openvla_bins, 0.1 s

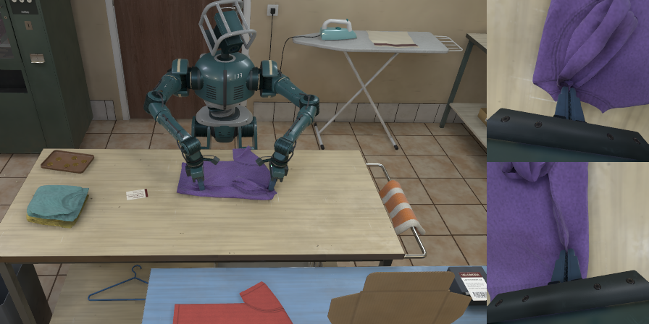R -172 103 1816, 14 78 61, 13 59 -80, 3. L 117 104 1836, -20 79 58, -3 -59 80, 2. Base. Camera 2050, 3 -80 -59

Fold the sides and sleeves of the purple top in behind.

127 127 128 128 128 128 8 128 126 127 128 128 128 7 128 128 128
